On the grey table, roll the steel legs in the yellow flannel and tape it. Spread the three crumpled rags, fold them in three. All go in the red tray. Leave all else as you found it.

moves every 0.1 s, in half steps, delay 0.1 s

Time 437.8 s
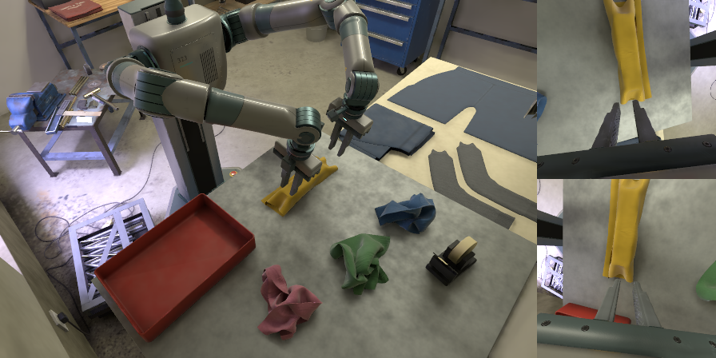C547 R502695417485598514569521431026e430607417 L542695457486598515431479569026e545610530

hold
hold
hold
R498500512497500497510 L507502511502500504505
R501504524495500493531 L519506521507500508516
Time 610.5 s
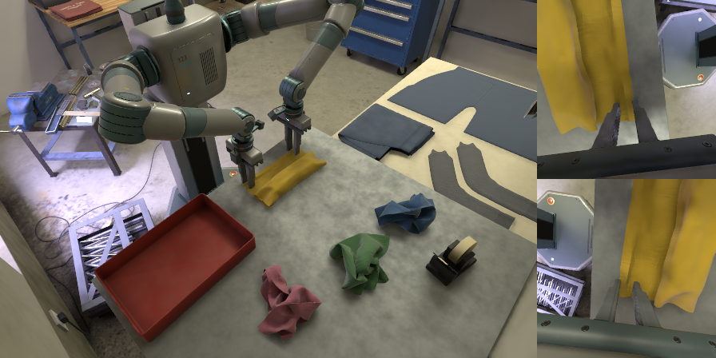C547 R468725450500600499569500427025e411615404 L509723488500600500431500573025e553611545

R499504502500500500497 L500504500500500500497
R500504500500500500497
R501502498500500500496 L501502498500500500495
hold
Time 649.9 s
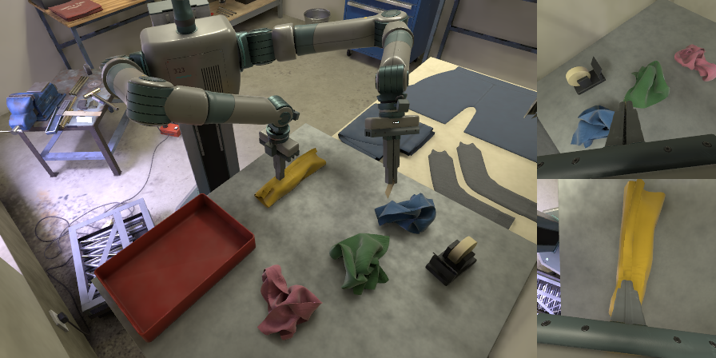C547 R496714446500600500569500428000e424612416 L572679406503582443401494486002e588628528

R476498460500510500500 B493498520
R473498457500510500500 B492498521
R471498453500510500500 B492499523
R471500453500512500500 B492498523
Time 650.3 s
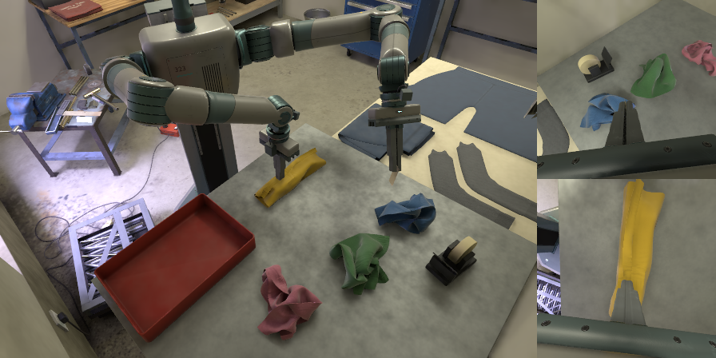C547 R496714446500600500569500427000e424612415 L577679418506582443402494481002e587628541

R471498453500512500500 B492498524
R469500449500512500500 B491498524
R467498448500512500500 B491498525
R469498449500512500500e465496480 B491498525
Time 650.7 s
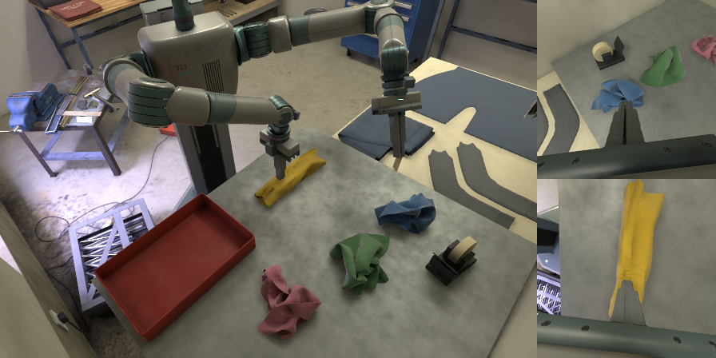C547 R496714446500600501569500428000e424612415 L584679432510582443404494474002e584628555

R467498448500514500500e465496480 B491498525
R469498447500514500500 B491498525
R469500447498514499500 B491498526
R467498448498512499500 B491498526
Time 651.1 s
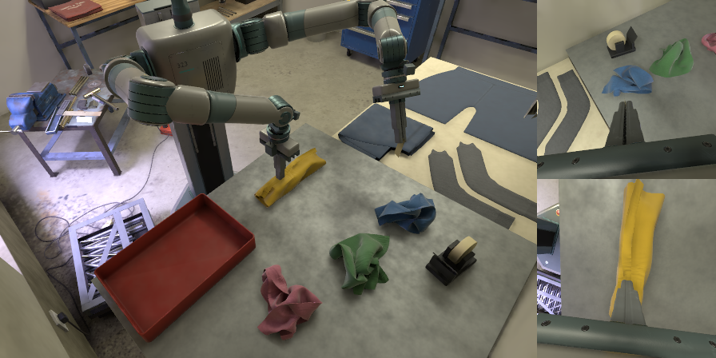C547 R496714447500600501569501427000e425611415 L589679448514582444406494467002e580628571

R469498449500512500500 B491498525
R469498449500512500500 B492498524
R469500449500512500500 B492498524
R469500449500512500500 B492498523
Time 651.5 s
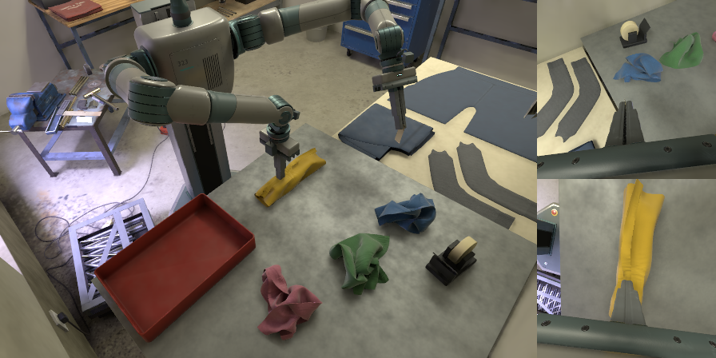C547 R496714447500600501569500428000e425611414 L593679464518582445408494460002e575628586

R471498453500512500500 B492498523
R472498455499510502500 B492498522
R474498456499510502500 B493498521
R474500459500510500500 B493499519
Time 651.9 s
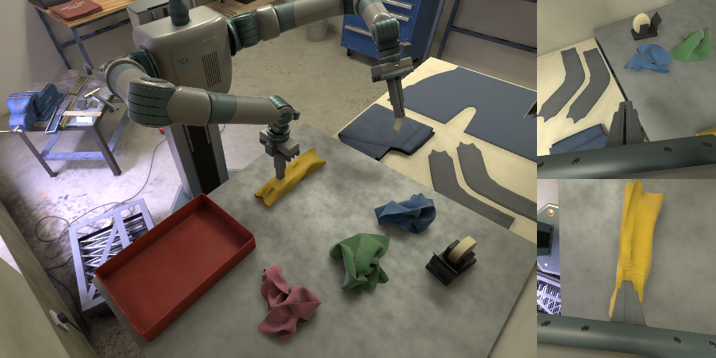C547 R496714446500600501569500427000e425611413 L596679478522582447411494454002e570628599

R476500460500510500500 B494499518
R476500463500508500500 B494499517
R478498467498508499500e478494490 B494498516
R479498468498508499500 B495499514
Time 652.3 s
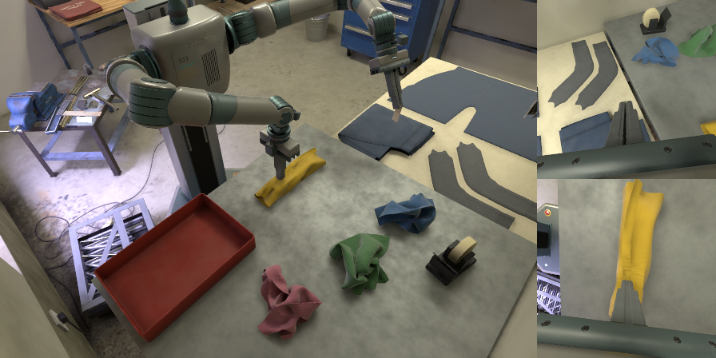C547 R496714446500600501569500428000e425612413 L598679492525582448414494449002e564628611

R483498473 L497496500500500500500 B496499512
R486500476500506500500 B496499511
R488500480 B496499509
R487498484500504500500 B497500508
